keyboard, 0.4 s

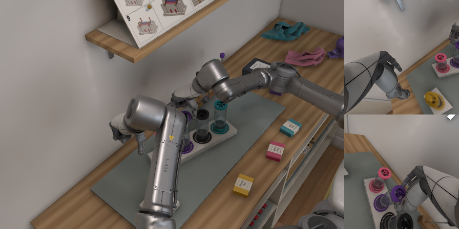R -10 871 899, 1 100 1, -94 0 33, 32, tips 13 17 134, 16 80 135, 7 49 67, -11 47 60. L -163 739 655, 0 100 0, 71 0 -70, 41, tips 12 -12 134, 16 -90 136, 7 -47 80, -11 -43 71. Base. Camera 1084, -4 69 72, 100 6 0

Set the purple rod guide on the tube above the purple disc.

R> a7 f16 s4 x15
